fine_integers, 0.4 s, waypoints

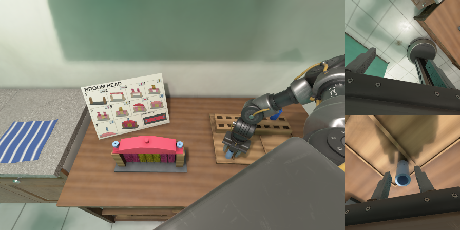R 307 -484 62, 0 0 -100, -87 -49 0, 50. L 420 473 478, 0 0 -100, 0 -100 0, 110. Base. Head -30 50. Camera 117 -39 809, 56 -32 -77, -50 -87 0
30703,-48395,6200,27093,-15824,18,5036,42014,47325,47757,31408,0,-7,11000,0,0,0,-5229,8721

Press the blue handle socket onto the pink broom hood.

30703,-48395,5400,27097,-15842,53,5036,41922,47315,47820,31409,-2,-1,11000,6,-10,7,-5221,8719
